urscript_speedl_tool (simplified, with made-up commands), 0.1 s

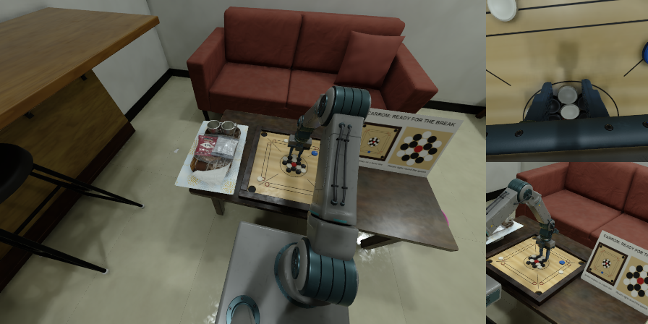R 291 755 590, 0 100 0, 97 -1 -23, 38. Base. Camera 1265, 0 82 58, 100 0 0

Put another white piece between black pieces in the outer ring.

speedl(in_tool([0.113, -0.041, -0.104, 0.00, 0.00, 0.00]), a=5)
rq_move(167)
set_base([0.000, 0.000, 0.00])
